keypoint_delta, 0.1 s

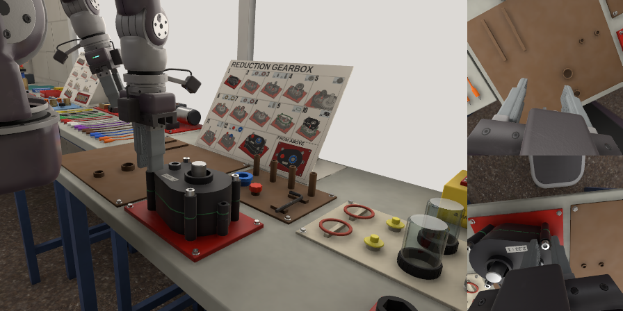R -141 188 547, 0 100 0, -75 1 66, 21. L -285 121 829, 30 95 4, 12 1 -99, 57. Base. Camera 1168, 1 30 95, 100 -3 0

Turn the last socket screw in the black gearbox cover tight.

R500501500481499511518499489 L500500500 B500500500
